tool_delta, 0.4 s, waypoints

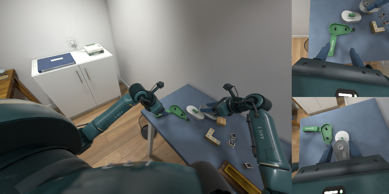R 326 448 384, -40 74 54, 80 0 60, 51. L 92 446 372, 59 77 25, 39 0 -92, 62. Base. Camera 1399, 0 69 72, 100 0 0

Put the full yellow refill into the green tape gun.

R499501499500500500490 L501501500500500500500 B499463452
